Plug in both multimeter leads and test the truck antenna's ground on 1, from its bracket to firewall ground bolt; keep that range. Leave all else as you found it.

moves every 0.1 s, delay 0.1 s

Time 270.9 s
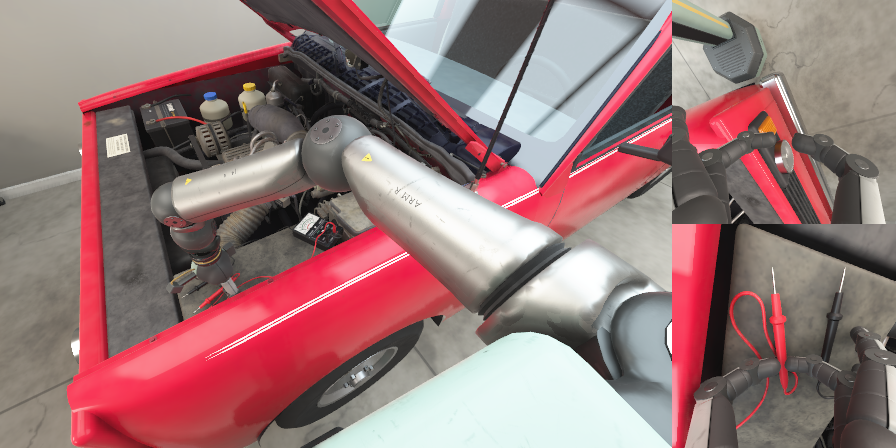C547 R432659340495600503422494563004t500487629i523583643m500508631r477589640e503555332 L343628245517598501402517495016t500517629i523398629m500484630r477398629e365539182 E475548

Ri500508495r500507495
Rt500504498i500506496
Ri500505497r500505496
Rt500503498i500504498m500495497r500503497
Rt500501499i500506496m500500498r500504497
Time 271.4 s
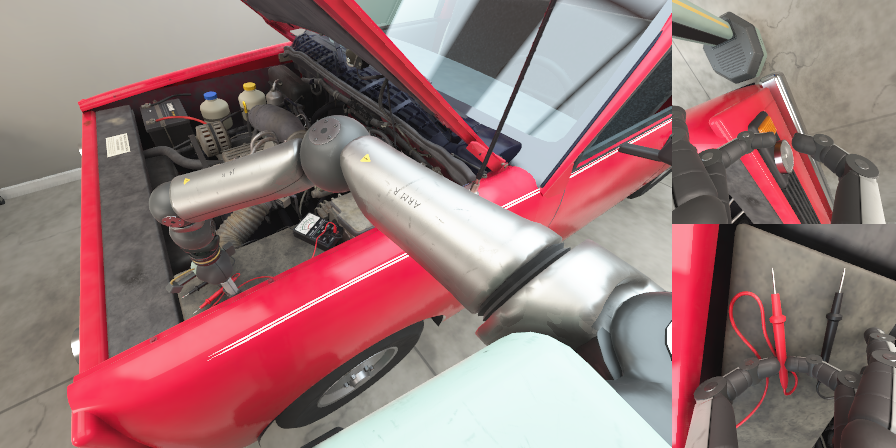C548 R432659340496600503422495563004t500487629i523593637m500508631r477595636e503555332 L344628245517598501402517495016t500517629i523398629m500484630r477398629e366539182 E475548

Rt500498499i500509493m500505499r500508493
Rt500497500i500509493m500506500
Rt500496500m500506500r500507494
Rt500497500m500503500r500504496
Rt500499500m500501500r500504496
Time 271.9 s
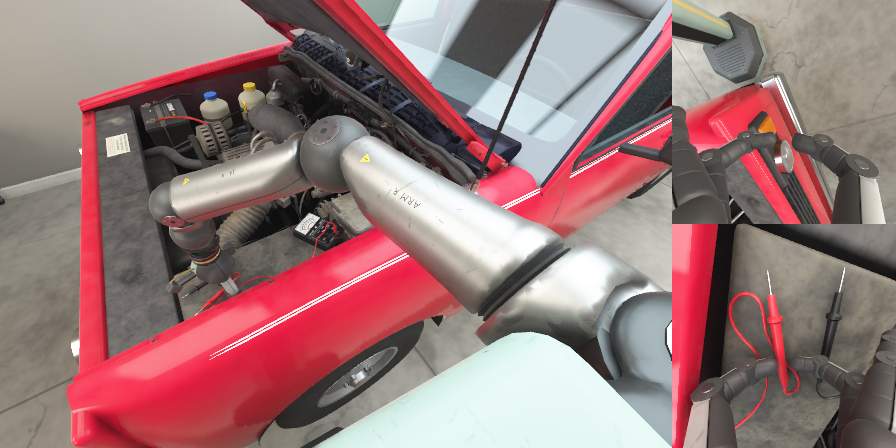C548 R432659340496600503422495563014t500484629i523603629m500515630r477601630e503555332 L344628245517598501402517495016t500517629i523398629m500484630r477398629e366539182 E475548

Rr500501499
R502495499r500501499
R502489499
R502483500
R502479501
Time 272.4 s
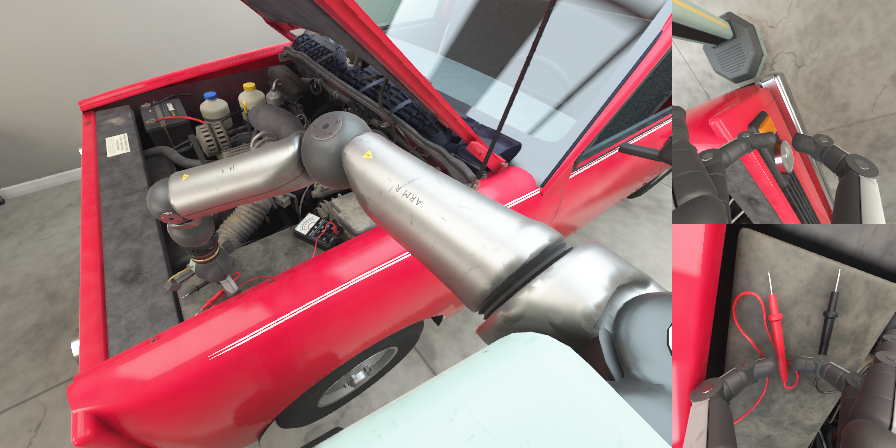C548 R432655340496600503422495563014t500483629i523603629m500515630r477603629e504552332 L344628245517598501402517495016t500517629i523398629m500484630r477398629e366539182 E475548

R502478502
R501478503
R502479503
R502481503
R502487501
